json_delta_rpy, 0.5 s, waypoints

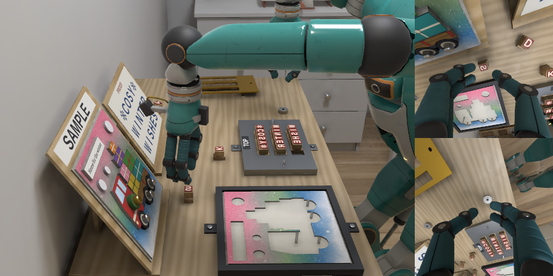R 353 -119 953, 1 0 -100, -85 53 0, 20, tips 0 -19 146, 12 19 146, -12 18 146. L 652 214 919, 1 0 -100, -52 -85 -1, 29, tips 0 24 146, 12 -23 146, -12 -22 147. Base. Camera 759 965 1408, -17 -86 -49, -98 20 -1

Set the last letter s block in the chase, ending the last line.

{"right": {"position": {"x": -0.9, "y": -7.4, "z": 0.4}, "rotation": {"roll": -0.1, "pitch": 0.0, "yaw": 0.0}, "thumb": {"thumb_x": 0.0, "thumb_y": -0.4, "thumb_z": -0.8}, "index": {"index_x": 0.0, "index_y": 0.3, "index_z": 0.0}, "middle": {"middle_x": 0.0, "middle_y": 0.1, "middle_z": 0.0}}, "left": {"position": {"x": 0.3, "y": 0.5, "z": 0.2}, "thumb": {"thumb_x": 0.0, "thumb_y": 0.1, "thumb_z": 0.0}, "index": {"index_x": 0.0, "index_y": -0.4, "index_z": 0.8}, "middle": {"middle_x": 0.0, "middle_y": -0.1, "middle_z": -0.1}}}
